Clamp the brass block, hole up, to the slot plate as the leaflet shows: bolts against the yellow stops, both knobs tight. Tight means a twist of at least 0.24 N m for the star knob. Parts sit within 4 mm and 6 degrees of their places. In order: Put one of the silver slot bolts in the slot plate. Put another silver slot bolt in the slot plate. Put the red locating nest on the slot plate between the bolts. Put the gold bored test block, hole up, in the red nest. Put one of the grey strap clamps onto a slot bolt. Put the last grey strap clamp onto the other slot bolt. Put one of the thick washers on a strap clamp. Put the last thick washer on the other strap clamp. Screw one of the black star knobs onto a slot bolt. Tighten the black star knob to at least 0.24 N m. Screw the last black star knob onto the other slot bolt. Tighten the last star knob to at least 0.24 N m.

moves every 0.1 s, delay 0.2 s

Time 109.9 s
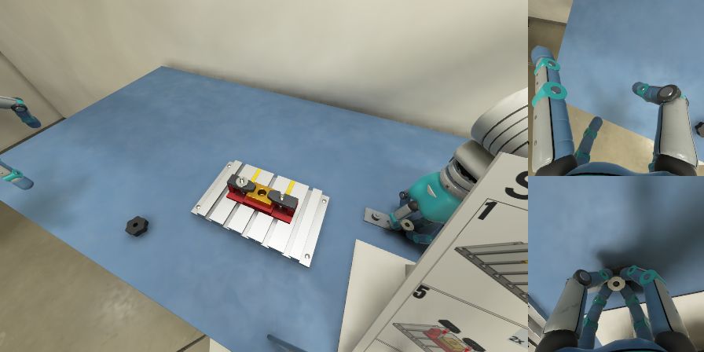C552 R565584285500600500510500401019t500484624i516500623m500516623r484500623e620482286 L399548309485587548583485554061t500537623i592500612m500463623r404500609e361460247 E494552

hold
hold
R500493499
R498485500
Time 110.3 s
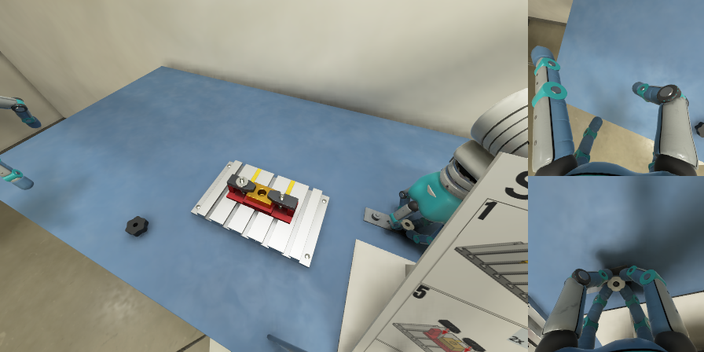C552 R565584285500600500510500401018t500484623i516500623m500516622r485500623e620482286 L399548309485587547583485554061t500537623i592500612m500463623r404500609e361460247 E494552

R488475501500503500500
R477468502500506500500
R467465504500508500500e482489516
R461466505500510500500e476490520
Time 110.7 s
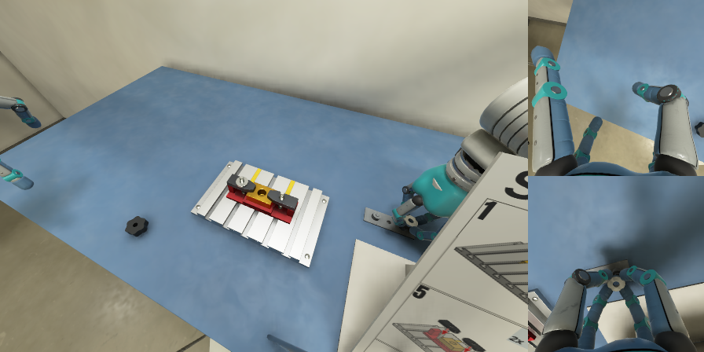C552 R562577285500600500507500400018t500484623i516500623m500516622r485500623e619478288 L399548309485587548583485554061t500537623i592500612m500463623r404500609e360460247 E494552

R457470505500511500500e471497520
R455476505500512500500e467501520
R452483506500512500500e461505520
R450489506500513500500e457509518
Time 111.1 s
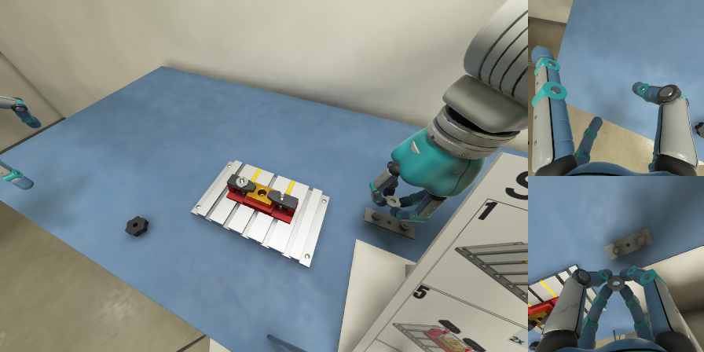C552 R545564287500600500492500400018t500484623i516500623m500516622r485500623e607475296 L399548309485587547583485554061t500537623i592500612m500463623r404500609e361460247 E494552

R449497506500513500500e455514514
R450503506500513501500e455516510
R453509505500512501500
R459511505500510500500
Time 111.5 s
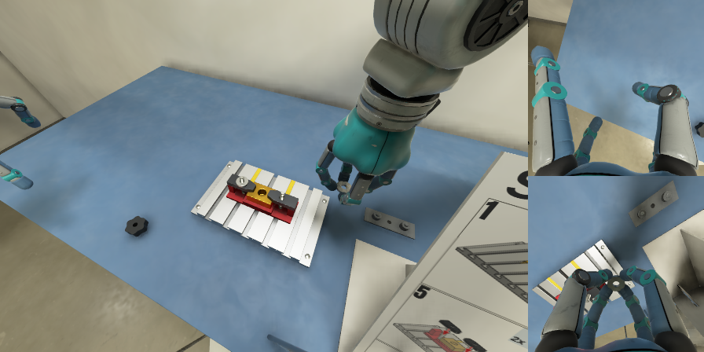C552 R524561290501600500473500404018t500484623i516500623m500516622r485500623e588481302 L399548309485587548583485554061t500537623i592500612m500463623r404500609e361460247 E494552

R470509504500508500500
R482506502500505500500
R492503500
hold
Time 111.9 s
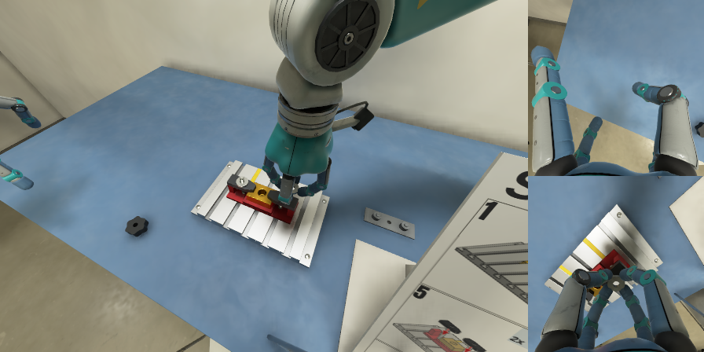C552 R509565292501600499460500408018t500484623i516500623m500516622r485500623e576487303 L399548309485587547583485554061t500537623i592500612m500463623r404500609e361460247 E494552

hold
hold
R500500500
R500501500
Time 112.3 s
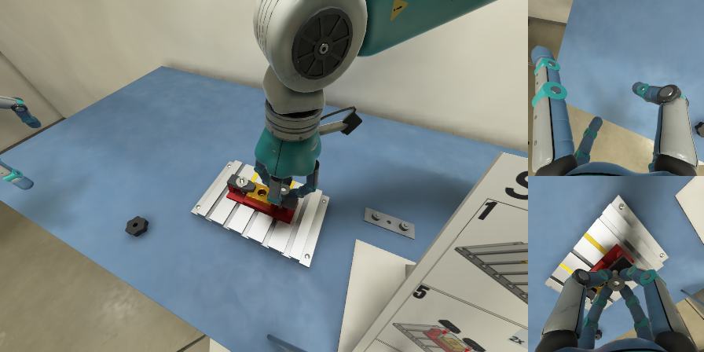C552 R507566292501600499460500409018t500484623i516500623m500516622r485500623e575487303 L399548309485587547583485554061t500537623i592500612m500463623r404500609e361460247 E494552

R500503499
R500504499t500503498m499497499r505500498
R500504499
R500503499
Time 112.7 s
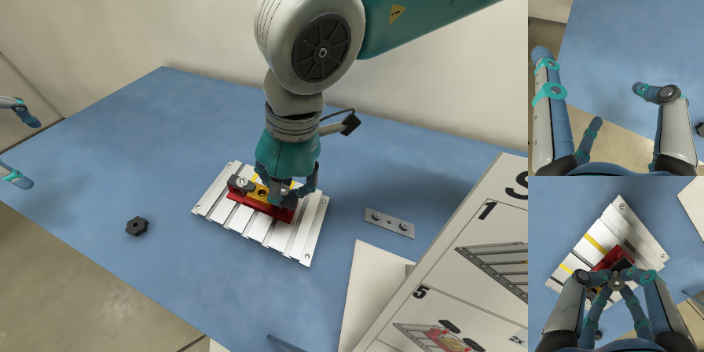C552 R507567292501600499460500409018t500484623i516500623m500516622r485500623e575488303 L399548309485587547583485554061t500537623i592500612m500463623r404500609e361460247 E494552

R500503499
R500504500
R500504500
R500503499
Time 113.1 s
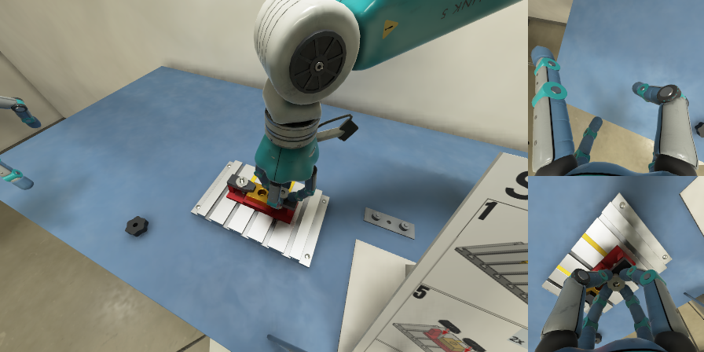C552 R507569292501600499460500409018t500484622i516500623m500516623r485500623e575489302 L399548309485587547583485554061t500537623i592500612m500463623r404500609e361460247 E494552

R500502499
hold
R500499499t500504498i493500497m499495498r506500498
Rm499495498
